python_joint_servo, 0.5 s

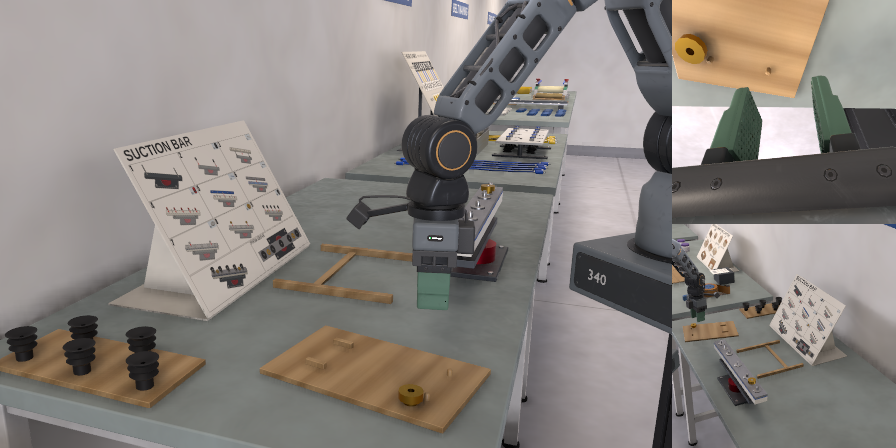R joints 5 30 111 0 40 30, 486 -35 112, -1 0 -100, -56 -83 1, 43. Torso joints 541. Base. Camera 927 611 416, -41 -87 -27, -91 42 0
arm.servo_j([0.079, 0.522, 1.933, -0.008, 0.694, 0.518])
arm.gripper.move(0.043)
torso.move(0.541)
base.move(0.000, 0.000, 0.000)

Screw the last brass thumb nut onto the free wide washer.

arm.servo_j([-0.074, 0.800, 1.634, -0.011, 0.709, 0.248])
base.move(0.000, 0.000, 0.001)
